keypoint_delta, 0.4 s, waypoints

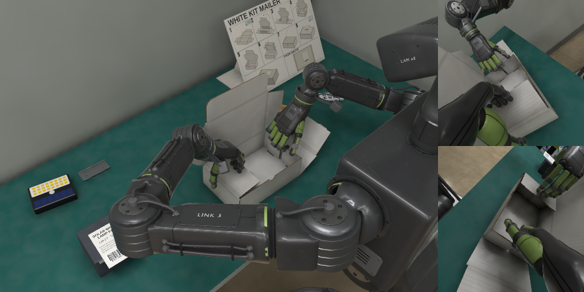R 233 919 918, 20 97 14, -80 24 -54, 0, tips 64 96 80, 23 79 105, 5 83 111, -13 78 106, -31 68 91. L 24 884 752, 1 100 0, -76 0 -65, 72, tips 15 -3 124, 21 -89 126, 4 -90 125, -12 -92 122, -28 -93 108. Base. Camera 989, 0 71 70, 100 0 0

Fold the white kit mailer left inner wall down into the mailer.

R499508502507498499507499499t500500500i500502501m500500500r498503502l500500500 L507529506539500533460500466t502464495i500521498m500513499r500507500l500506501 B500500500
